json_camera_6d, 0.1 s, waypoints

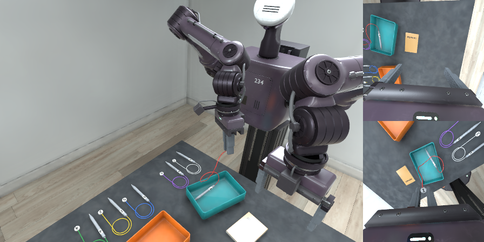R 148 86 682, 10 91 41, -19 -38 90, 14. L 223 181 474, -1 84 54, 65 42 -64, 110. Camera 658, 1 -84 -54
{"right": {"position": [0.148, 0.086, 0.682], "rotation": [-0.976, 0.169, -0.138, -0.195, -0.385, 0.902], "gripper": 0.014}, "left": {"position": [0.223, 0.181, 0.474], "rotation": [0.763, -0.346, 0.546, 0.646, 0.420, -0.637], "gripper": 0.110}}

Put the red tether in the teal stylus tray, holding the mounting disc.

{"right": {"position": [0.153, 0.021, 0.645], "rotation": [-0.983, 0.133, -0.123, -0.169, -0.425, 0.889], "gripper": 0.000}, "left": {"position": [0.223, 0.181, 0.474], "rotation": [0.763, -0.345, 0.546, 0.646, 0.419, -0.638], "gripper": 0.110}}
